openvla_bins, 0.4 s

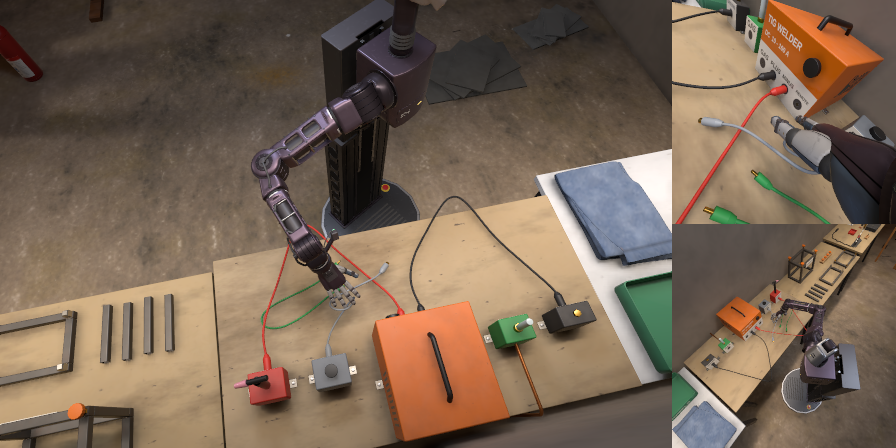R 4 156 1210, 5 13 99, 59 80 -14, 41, tips 58 74 73, 29 123 78, 6 131 83, -21 127 74, -42 104 69. Base. Camera 2123, -3 -44 -90

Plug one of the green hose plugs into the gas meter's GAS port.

128 128 128 128 128 128 128 128 128 128 128 128 128 128 128 128 129 127 129 128 128 128 128 128 128
